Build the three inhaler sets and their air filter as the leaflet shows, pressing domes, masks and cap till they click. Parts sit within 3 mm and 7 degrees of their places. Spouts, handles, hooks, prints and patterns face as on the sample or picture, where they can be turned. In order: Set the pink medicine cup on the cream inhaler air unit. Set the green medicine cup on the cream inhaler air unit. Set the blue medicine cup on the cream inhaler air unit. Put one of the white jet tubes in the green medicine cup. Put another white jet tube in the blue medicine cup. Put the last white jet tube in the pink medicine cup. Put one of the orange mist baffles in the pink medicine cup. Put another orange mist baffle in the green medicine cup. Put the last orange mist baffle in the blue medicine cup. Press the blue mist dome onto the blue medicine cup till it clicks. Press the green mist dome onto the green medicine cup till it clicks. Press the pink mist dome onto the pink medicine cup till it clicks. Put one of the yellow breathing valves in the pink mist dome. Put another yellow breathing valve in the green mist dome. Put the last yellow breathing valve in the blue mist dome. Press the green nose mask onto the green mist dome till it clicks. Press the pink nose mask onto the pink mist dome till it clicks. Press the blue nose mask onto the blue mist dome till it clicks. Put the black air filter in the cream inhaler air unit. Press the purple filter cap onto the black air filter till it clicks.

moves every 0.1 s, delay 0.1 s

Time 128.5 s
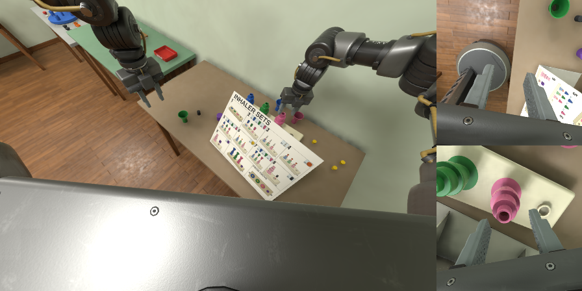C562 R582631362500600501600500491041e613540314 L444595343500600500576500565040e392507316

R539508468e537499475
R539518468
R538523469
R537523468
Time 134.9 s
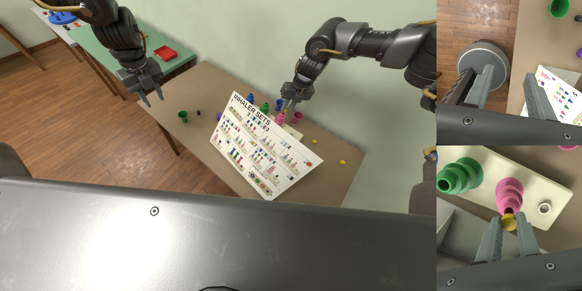C562 R578628366500600500600500491019e607537317 L444595343500600500576500565040e392507316

R500507500
R499514500
R499517500
R500513500
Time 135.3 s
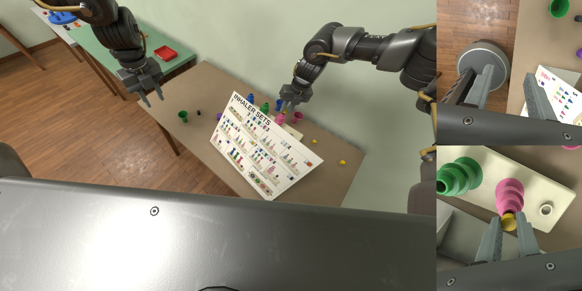C562 R577632365500600500600500491019e607539317 L444595343500600500576500565040e392507316

hold
R500502500
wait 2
R500500500500500500516
hold
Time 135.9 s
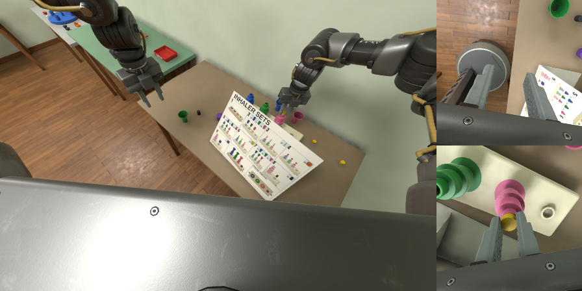C562 R577635366500600500600500491019e607541318 L444595343500600500576500565040e392507316

hold
hold
hold
hold
R502489498
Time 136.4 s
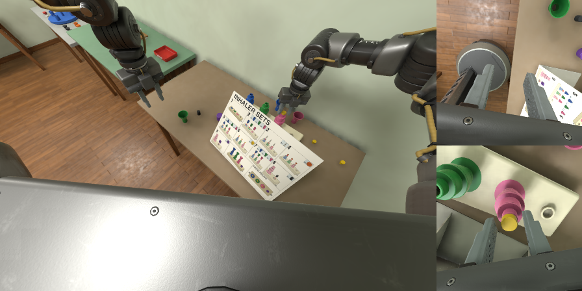C562 R577635366500600500600500491035e607541318 L444595343500600500576500565040e392507316

R506480496500500500505
R516479490
R527489483
R537501478
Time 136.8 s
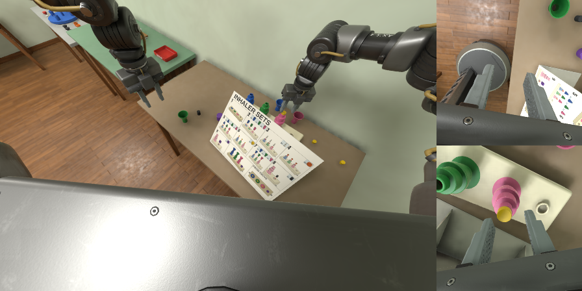C562 R580629364500600500600500491040e611537315 L444595343500600500576500565040e392507316

R542513475
R544520474
R543523474
R542523474
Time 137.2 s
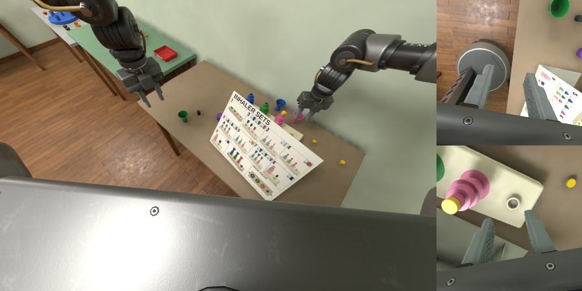C562 R596632355500600500600500491040e625539306 L444595343500600500576500565040e391507316

R541522474e527508474
R542522473
R542522474
R542523474
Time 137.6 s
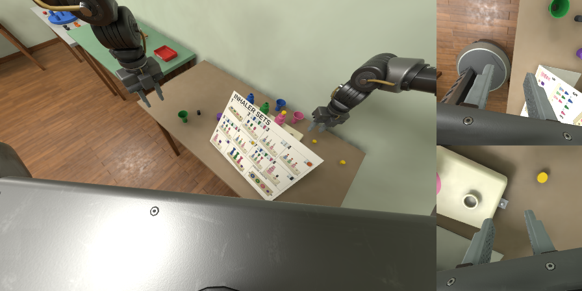C562 R616643343500600500600500491040e639544292 L444594343500600500576500565040e392507316

R542523475
R542522475
R542522475
R542522474
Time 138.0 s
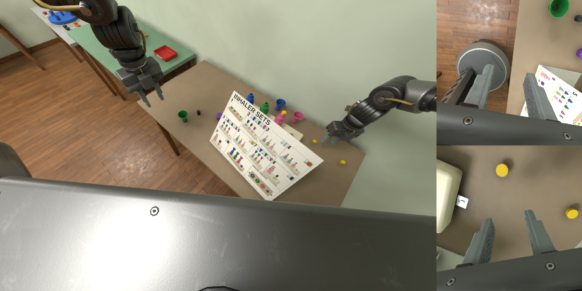C562 R633652332500600500600500491040e647549282 L444594343500600500576500565040e392507316

R541522475
R538520476
R534518479
R527514484
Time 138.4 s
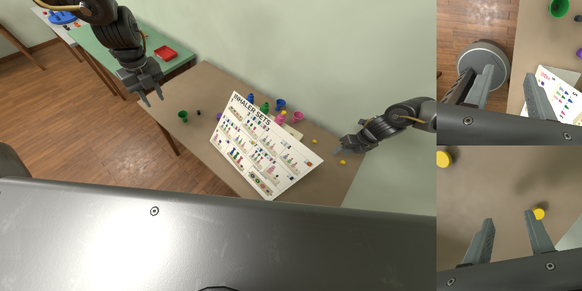C562 R648660324499600500600501491040e650553275 L444594343500600500576500565040e392507316

R520511488
R511506493
R504502497
hold
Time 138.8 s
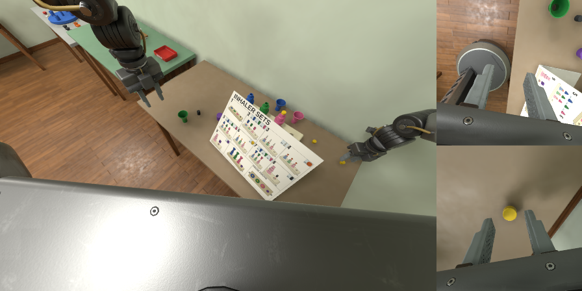C562 R657665318500600500600500491040e652555271 L444594343500600500576500565040e392507316

hold
hold
hold
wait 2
R498508500
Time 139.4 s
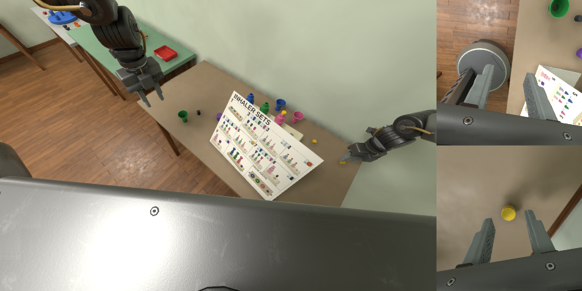C562 R657665318500600500600500491040e652555271 L444594343500600500576500565040e392507316

R498516500
R498518499
R500514499
R500508500
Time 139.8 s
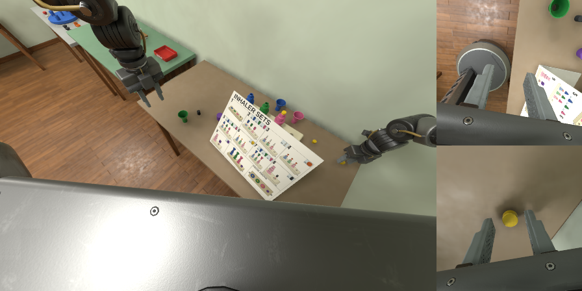C562 R656670318500600500600500491040e651558273 L444594343500600500576500565040e392507316

hold
hold
R499500500500500500475
R500500500
hold
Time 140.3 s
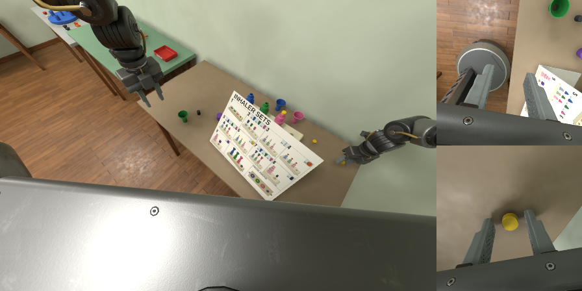C562 R656672318500600500600500491040e651559274 L444594343500600500576500565040e392507316

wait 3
R500500500500500500494
hold
hold
R495490502
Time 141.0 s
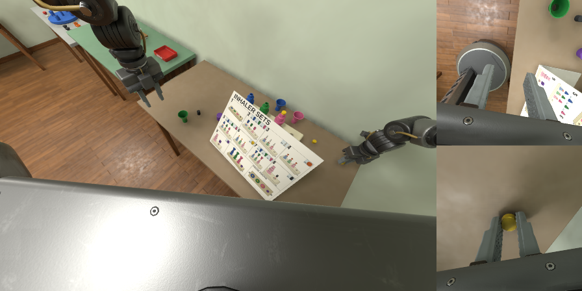C562 R656672318500600500600500491019e650559274 L444594343500600500576500565040e392507316

R489481506
R479476514
R469477521
R461477527
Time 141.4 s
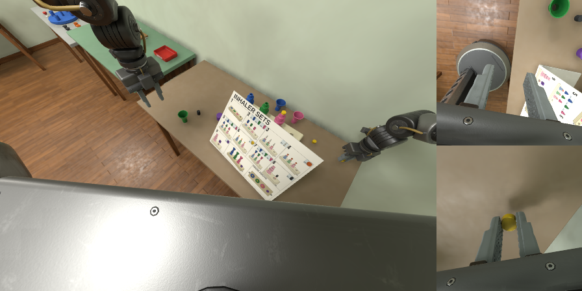C562 R652666321500600500600500491019e651556274 L444594343500600500576500565040e391507316

R457475529
R455474530
R455473530
R455474530
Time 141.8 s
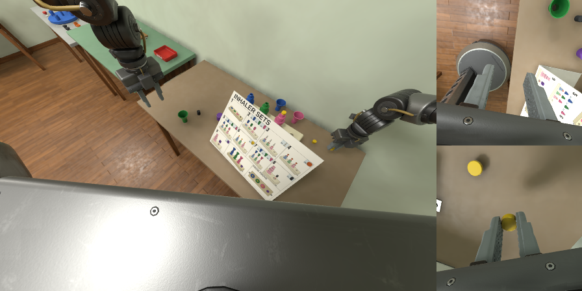C562 R635656332500600500600500491019e646552282 L444594343500600500576500565040e392507316

R455474529
R455474530
R456474529
R455474530e471485531
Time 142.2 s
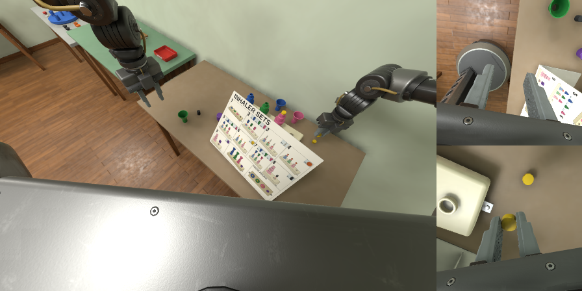C562 R617645344500600500600500491019e638548294 L444594343500600500576500565040e392507316

R456474530e467484531
R456474530
R455474530
R454475529e457481528
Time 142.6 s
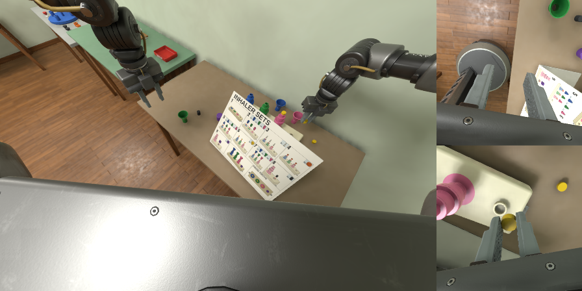C562 R598635356500600500600500491019e625542307 L444595343500600500576500565040e392507316

R454477530e453481527
R454486531e449489526
R453496531e446502525
R456503530e445507522
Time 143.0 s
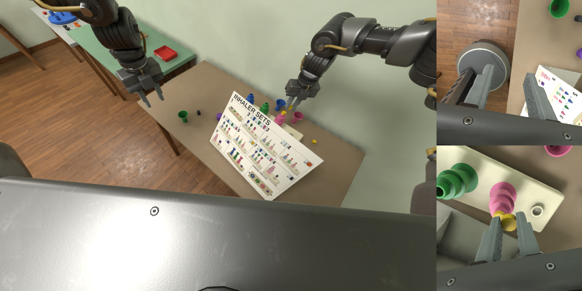C562 R577626370500600500600500491019e600536320 L444595343500600500576500565040e392507316

R460506527e448510518
R468506522
R476504516
R487502508
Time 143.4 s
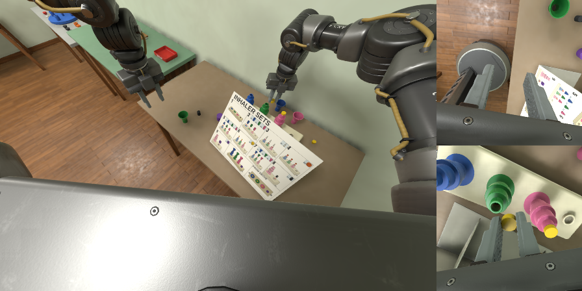C562 R562629380500600499600500491019e581541325 L444596343500600500576500565040e392508316

hold
hold
hold
hold
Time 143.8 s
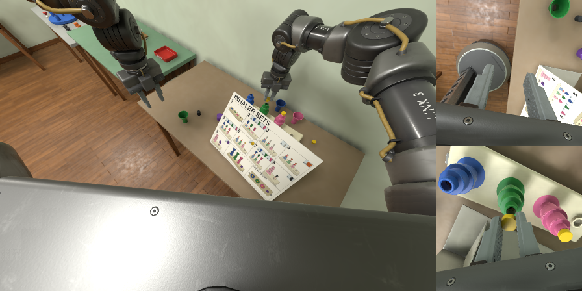C562 R560629382500600500600500491019e579541326 L444595343500600500576500565040e392508317

R500500500
hold
R501501500
hold
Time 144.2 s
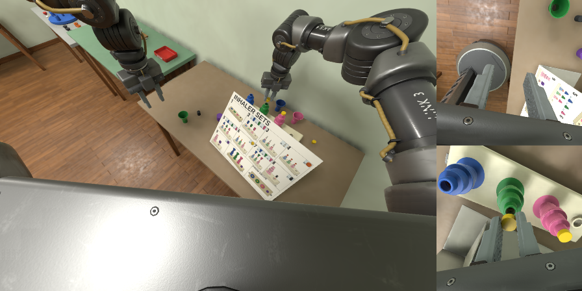C562 R560629382500600500600500491019e579541326 L444595343500600500576500565040e392508316

hold
hold
hold
R500507499
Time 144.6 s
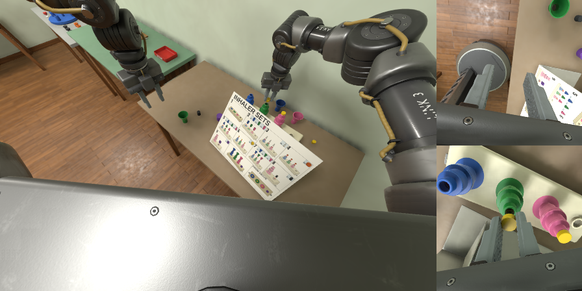C562 R560629382500600500600500491019e579542326 L444595343500600500576500565040e392508317

R500513499
R500516499
R500512501
R500507500
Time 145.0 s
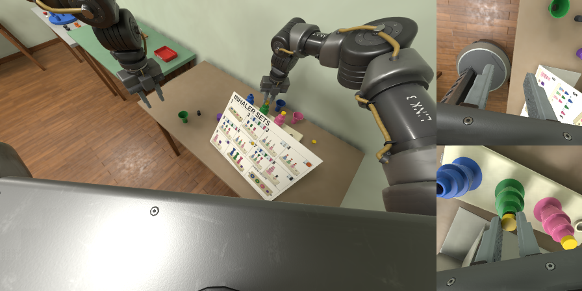C562 R560635381500600500600500491019e579545326 L444595343500600500576500565040e392508316

hold
hold
R500500500
hold
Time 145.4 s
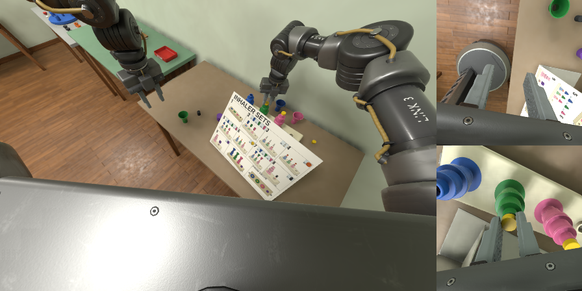C562 R560635382500600500600500491019e579546326 L444595343500600500576500565040e392508317

hold
R500500500500500499516
hold
R500500500500500500500
hold
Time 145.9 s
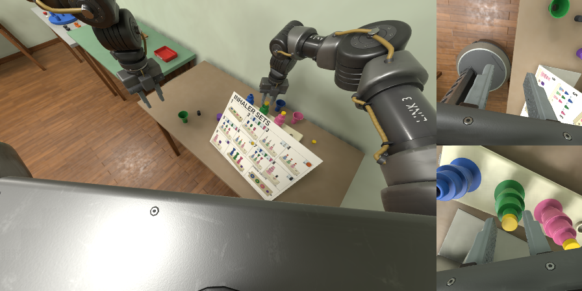C562 R560635382500600500600500491035e578546326 L444595343500600500576500565040e392508317

hold
hold
R503490499
R509480500500500500505
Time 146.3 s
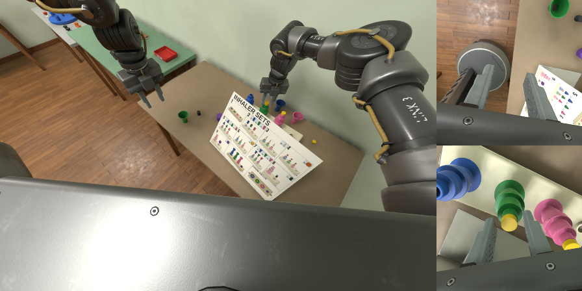C562 R560635381500600500600500491035e578546326 L444595343500600500576500565040e392508317

R522479500
R535487499
R545503498
R550516498
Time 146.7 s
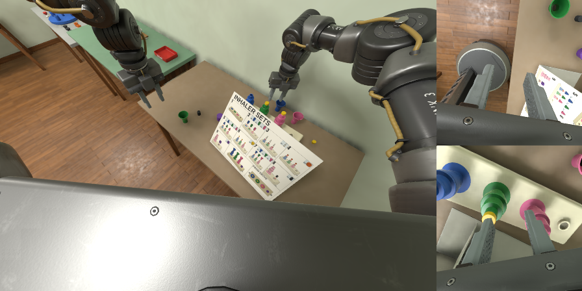C562 R570629382500600500600500491040e585541325 L444595343500600500576500565040e392508317

R550523496
R549525493
R547524489
R546525484
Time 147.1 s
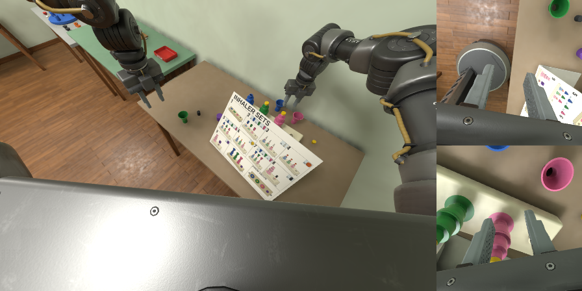C562 R590638379500600500600500491040e595546322 L444595343500600500576500565040e392508316

R544525480
R542525476
R540525472
R538524469
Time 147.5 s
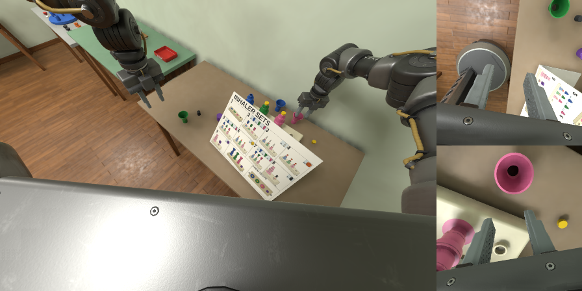C562 R608648371500600500600500491040e609551316 L444595343500600500576500565040e392508316

R536524465
R533523464
R528523466
R524522470
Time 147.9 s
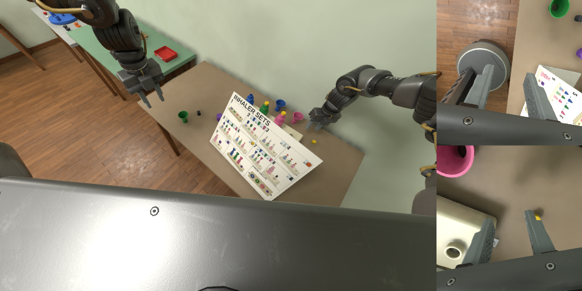C562 R623658357500600500600500491040e624555307 L444595343500600500576500565040e392508317

R518519477
R514516482
R507509491
hold
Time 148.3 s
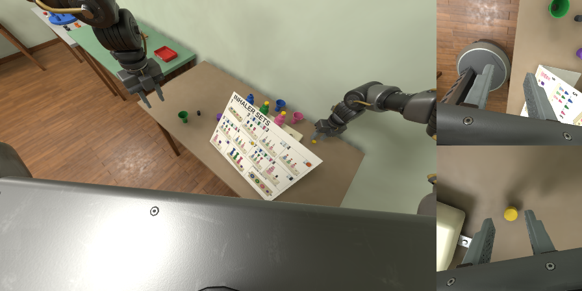C562 R630666348500600500600500491040e632559299 L444595343500600500576500565040e392508317

hold
hold
R500499500
hold
hold
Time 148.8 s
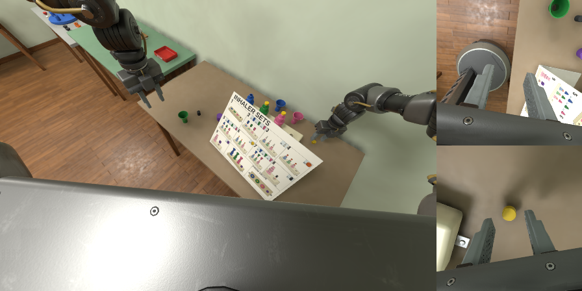C562 R630666348500600500600500491040e633559299 L444595343500600500576500565040e392508317

R500499500
hold
hold
hold
R500509499
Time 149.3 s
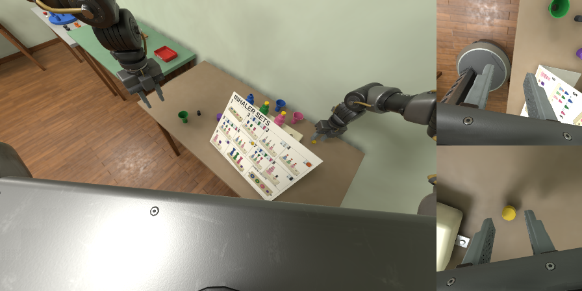C562 R630666348500600500600500491040e633559299 L444595343500600500576500565040e392508317

R499517498
R499518498
R499514500
hold
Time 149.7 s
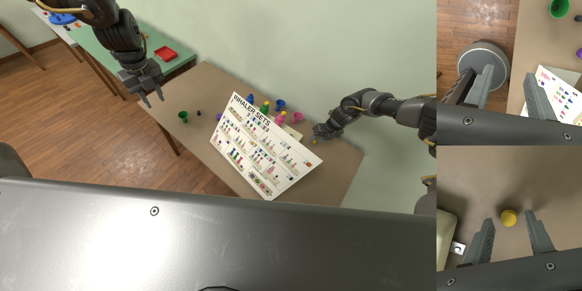C562 R630672348500600500600500491040e631563300 L444595343500600500576500565040e392508316

R500503500
hold
R500500499500500500475
hold
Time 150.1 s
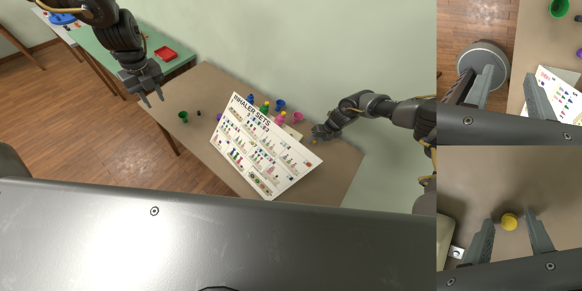C562 R630673348500600500600500491038e630564300 L444595343500600500576500565040e392508317

hold
hold
hold
hold
R500500500500500500494
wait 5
R498489501
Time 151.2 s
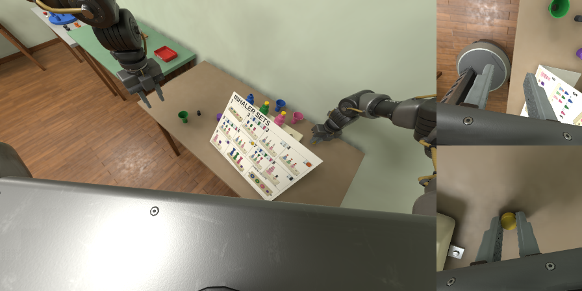C562 R630673348500600500600500491019e630564300 L444595343500600500576500565040e392508317

R496478503
R491468508e502477503
R486464512e497473506
R482458515e495473508
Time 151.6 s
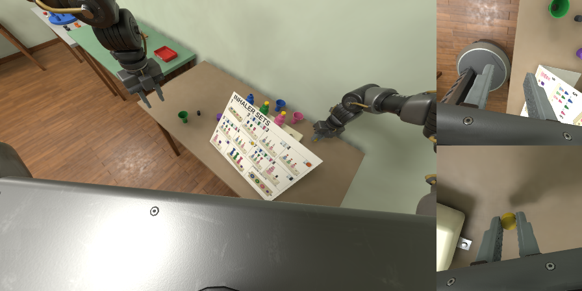C562 R628665349500600500600500491019e632558300 L444595343500600500576500565040e391508316

R480455517e493474509
R480454517e491473509
R481455516
R482457515
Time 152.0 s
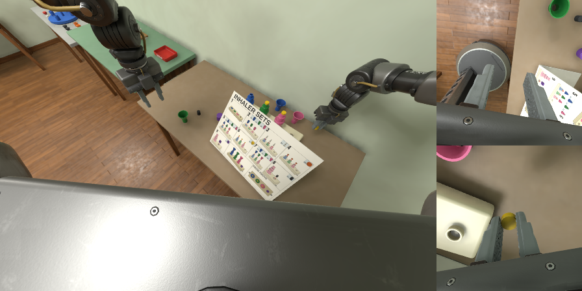C562 R621647356500600500600500491019e629547303 L444595343500600500576500565040e392507316

R484463513
R487470511
R491478508
R495487505
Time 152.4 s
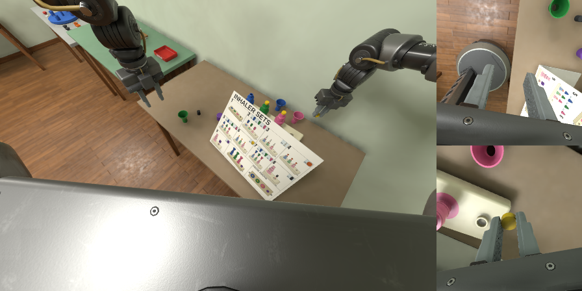C562 R614631361500600500600500491019e625538306 L444594343500600500576500565040e392507316

R498495502
hold
hold
hold
hold
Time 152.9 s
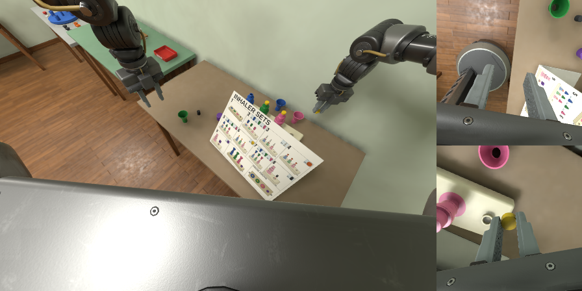C562 R613628363500600500600500491019e624536307 L444594343500600500576500565040e392507316

R500501500
hold
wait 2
B500500504
B500500515
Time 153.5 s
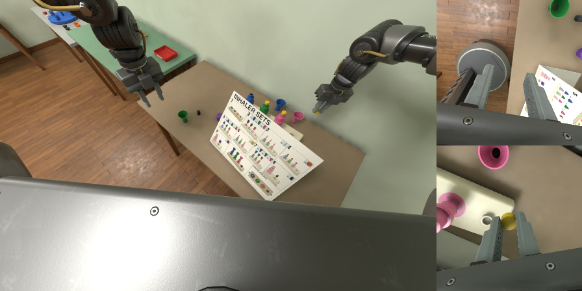C562 R613628363500600500600500491019e623536307 L444594343500600500576500565040e391507316

B500500531
R497499501 L497500500 B500500546
B500500558
R496499501500499499500 B500500565
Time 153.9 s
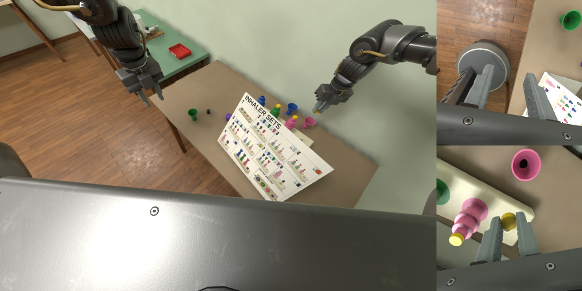C562 R612628363500600500600500491019e625536304 L444594343500600500576500565040e393507318

L498500499 B500500570
B500500568
B500500565
B500500556
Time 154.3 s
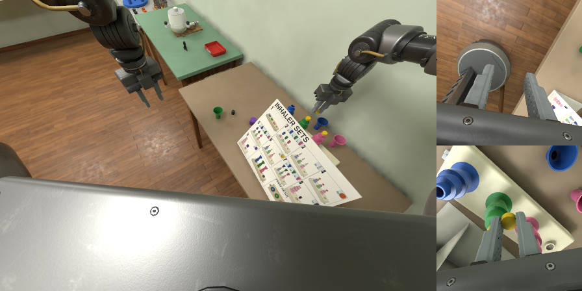C562 R612628363500600500600499492019e625536304 L444594342500600500576500565040e394507318

B500500544
L502500500 B500500529
R502500499 B500500513
R504501498501501501500
